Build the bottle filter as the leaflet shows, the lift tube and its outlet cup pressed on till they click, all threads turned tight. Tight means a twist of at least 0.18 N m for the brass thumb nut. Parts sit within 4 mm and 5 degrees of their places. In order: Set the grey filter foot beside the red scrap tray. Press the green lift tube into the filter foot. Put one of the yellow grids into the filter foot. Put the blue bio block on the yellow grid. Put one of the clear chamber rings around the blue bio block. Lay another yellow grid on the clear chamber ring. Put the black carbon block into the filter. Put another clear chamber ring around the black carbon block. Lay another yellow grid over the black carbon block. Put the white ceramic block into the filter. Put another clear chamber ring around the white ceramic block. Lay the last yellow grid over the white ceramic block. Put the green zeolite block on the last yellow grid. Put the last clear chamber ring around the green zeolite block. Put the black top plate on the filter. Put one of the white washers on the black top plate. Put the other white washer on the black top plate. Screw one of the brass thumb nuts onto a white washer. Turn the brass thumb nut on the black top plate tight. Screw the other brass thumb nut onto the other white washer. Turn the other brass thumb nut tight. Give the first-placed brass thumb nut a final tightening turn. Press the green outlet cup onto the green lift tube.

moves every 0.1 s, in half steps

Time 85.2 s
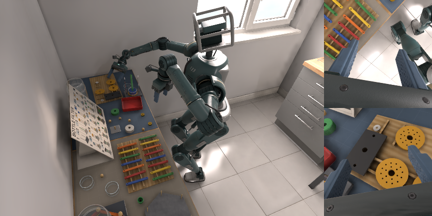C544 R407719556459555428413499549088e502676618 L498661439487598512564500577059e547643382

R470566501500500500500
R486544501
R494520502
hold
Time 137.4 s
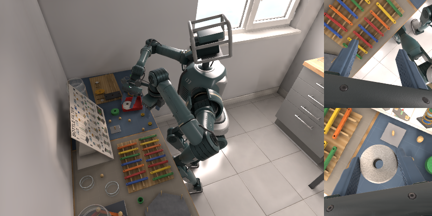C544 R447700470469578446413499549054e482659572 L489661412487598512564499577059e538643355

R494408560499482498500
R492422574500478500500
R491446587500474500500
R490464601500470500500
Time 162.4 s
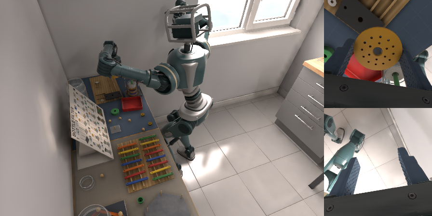C544 R521661625481598499491499600060e586652650 L418700545501600498562501578071e428639473

L561440496503476503500e518464480
L544456498503482501500e515470488
L528474500501488502500
L513490499
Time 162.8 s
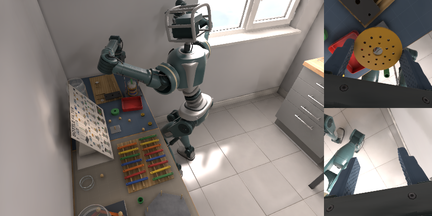C544 R521661625481598499491499600060e586652650 L427692545499600500553500585071e431633470

L504496500
hold
hold
L508502499
L521504498
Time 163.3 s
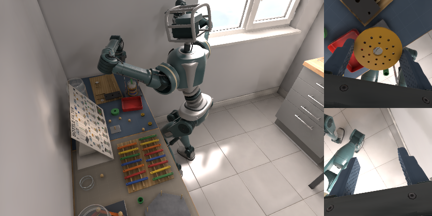C544 R521661625481598499491499600060e586652650 L428692545499600500552500585071e431633470

L542508497502500499500
L559512496
L569516495
L567516495
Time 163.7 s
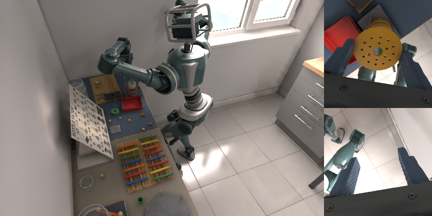C544 R521661625481598499491499600060e586652650 L440695544499600501552500585071e431632469

L548514496
L527512498
L511508500501500497500
hold
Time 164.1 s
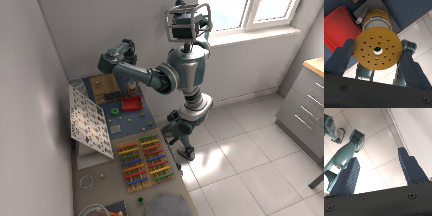C544 R521661625481598499491499600060e586652650 L446697543500600501552499585071e431632470

hold
L499500498
hold
L500502500498500501500
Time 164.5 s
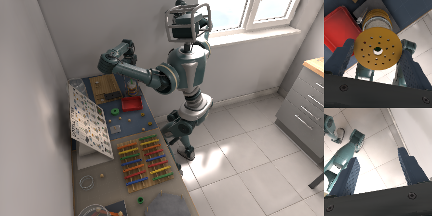C544 R521661625481598499491499600060e586652650 L446697543500600501552499585071e431633470

L500504500
L500508500
L499512498
L500518500
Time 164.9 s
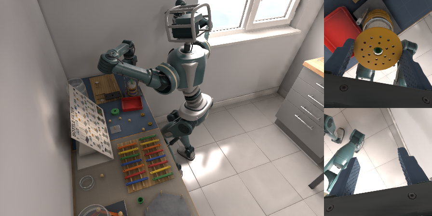C544 R521661625481598499491499600060e586652650 L446699543500600501552500585071e431633470

L500526500e498504507
L500544500e495508509
L500558500
L500560500
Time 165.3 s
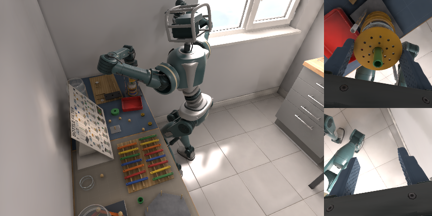C544 R521661625481598499491499600060e586652650 L446708543500600500552500585071e430635472

L500552500
L502536499
L502524499
L500512500
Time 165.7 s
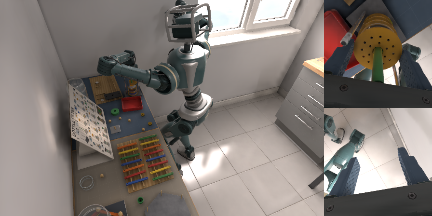C544 R521661625481598499491499600060e586652650 L446715543500600501552500585071e428638474

hold
hold
L500502500500500500511
hold
hold
